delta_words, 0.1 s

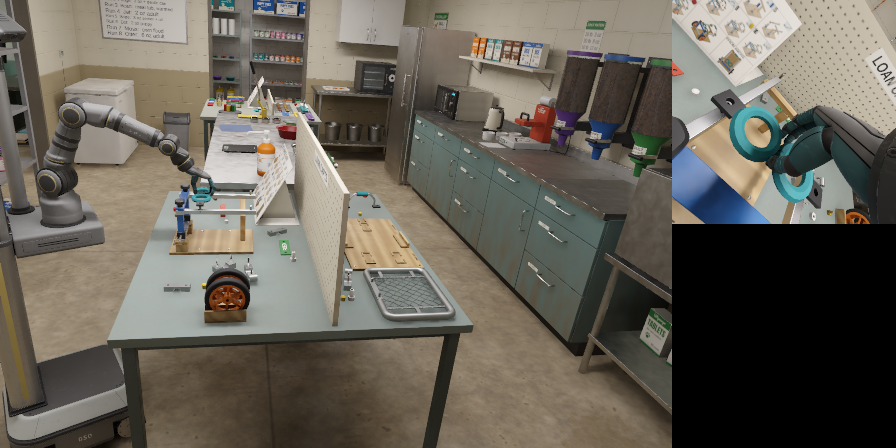R -453 628 1711, 1 100 -1, 97 -1 23, 29, tips 13 22 104, 17 63 105, 3 64 105. Base. Camera 831, 3 38 92, 100 -8 0

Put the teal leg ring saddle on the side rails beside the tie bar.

R down 8 close 15t501510498i500494499m500496499 B500500500
